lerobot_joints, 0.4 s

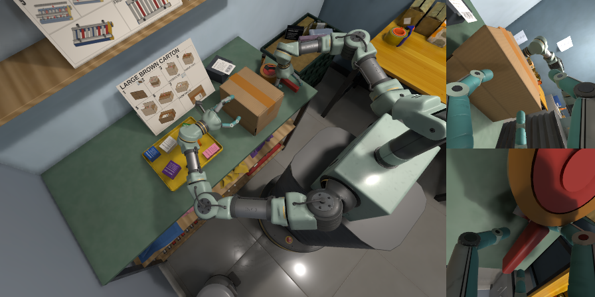R joints 94 36 -106 81 -127 109 -79, 554 -299 853, -8 -24 -97, -2 -97 24, 100, tips 0 -29 144, 49 30 146, -76 44 144. L joints 65 44 -61 79 -53 72 -98, 563 106 1013, 1 -99 -14, 0 -14 99, 104, tips 0 60 147, 52 -30 146, -52 -30 147. Torso joints 306. Base. Camera 165 466 1782, 33 -24 -91, -68 -73 -5
{"right_j1.pos": 94.1, "right_j2.pos": 36.1, "right_j3.pos": -106.2, "right_j4.pos": 81.0, "right_j5.pos": -126.5, "right_j6.pos": 109.3, "right_j7.pos": -78.6, "right_grip.pos": 70, "right_thumb_x.pos": 0.0, "right_thumb_y.pos": -28.5, "right_thumb_z.pos": 144.1, "right_index_x.pos": 49.4, "right_index_y.pos": 29.5, "right_index_z.pos": 146.1, "right_middle_x.pos": -76.0, "right_middle_y.pos": 43.8, "right_middle_z.pos": 144.3, "left_j1.pos": 64.7, "left_j2.pos": 44.0, "left_j3.pos": -60.6, "left_j4.pos": 79.5, "left_j5.pos": -52.8, "left_j6.pos": 72.2, "left_j7.pos": -97.9, "left_grip.pos": 73, "left_thumb_x.pos": 0.0, "left_thumb_y.pos": 60.3, "left_thumb_z.pos": 146.8, "left_index_x.pos": 51.9, "left_index_y.pos": -29.9, "left_index_z.pos": 146.4, "left_middle_x.pos": -51.9, "left_middle_y.pos": -29.7, "left_middle_z.pos": 146.8, "t1.pos": 306.2, "forward.pos": 0.0, "left.pos": 0.0, "turn_left.pos": 0.0}

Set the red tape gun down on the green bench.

{"right_j1.pos": 100.1, "right_j2.pos": 36.3, "right_j3.pos": -107.3, "right_j4.pos": 81.7, "right_j5.pos": -124.7, "right_j6.pos": 113.9, "right_j7.pos": -81.9, "right_grip.pos": 69, "right_thumb_x.pos": 0.0, "right_thumb_y.pos": -29.1, "right_thumb_z.pos": 143.9, "right_index_x.pos": 47.6, "right_index_y.pos": 28.3, "right_index_z.pos": 146.4, "right_middle_x.pos": -75.9, "right_middle_y.pos": 43.6, "right_middle_z.pos": 144.4, "left_j1.pos": 64.7, "left_j2.pos": 44.0, "left_j3.pos": -60.6, "left_j4.pos": 79.5, "left_j5.pos": -52.8, "left_j6.pos": 72.2, "left_j7.pos": -97.9, "left_grip.pos": 74, "left_thumb_x.pos": 0.0, "left_thumb_y.pos": 60.1, "left_thumb_z.pos": 147.0, "left_index_x.pos": 51.7, "left_index_y.pos": -29.6, "left_index_z.pos": 146.4, "left_middle_x.pos": -51.5, "left_middle_y.pos": -30.3, "left_middle_z.pos": 146.8, "t1.pos": 306.3, "forward.pos": -0.1, "left.pos": 0.0, "turn_left.pos": 0.0}
